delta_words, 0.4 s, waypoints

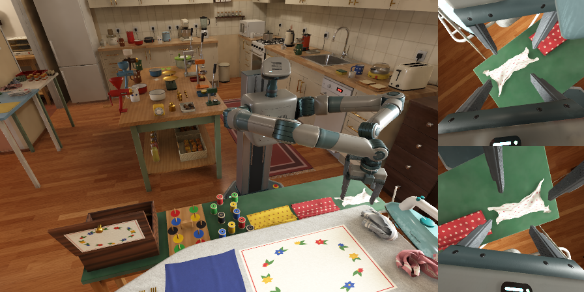R 591 783 766, 1 100 0, 96 0 -27, 106. L 641 780 856, -10 92 -37, -96 1 27, 109. Base. Camera 1633, -2 54 84, 100 3 0

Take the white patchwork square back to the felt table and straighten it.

R right 22 down 7 away 6 ccw 18 open 6 L left 14 down 7 near 15 tipnear 7 ccw 19 tipleft 1 open 7 B500500500
